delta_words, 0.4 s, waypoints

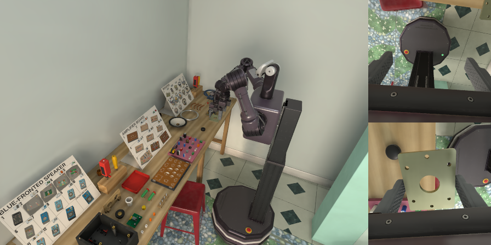R 278 993 1531, 0 100 0, 93 0 -38, 76. L 288 834 1334, 0 100 0, 41 0 91, 110. Base. Camera 1964, 2 57 82, 100 -3 0

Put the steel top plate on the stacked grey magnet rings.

R right 1 away 2 close 16 L right 1 away 2 tipaway 0 B519396482
